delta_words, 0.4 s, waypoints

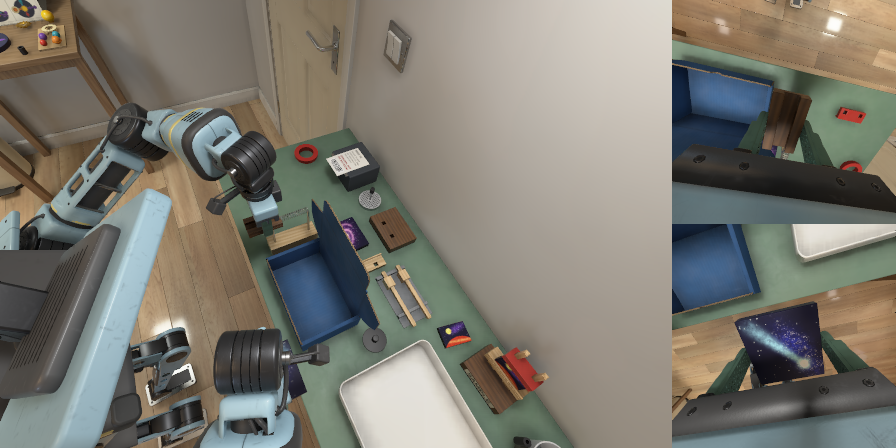R -75 618 61, 0 100 1, 43 1 -90, 95. L -125 624 381, -1 100 0, -43 0 90, 44. Base. Camera 814, 5 85 52, 100 -6 0

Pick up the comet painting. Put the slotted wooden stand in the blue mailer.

R right 0 close 1 L away 1 close 2 B494478505
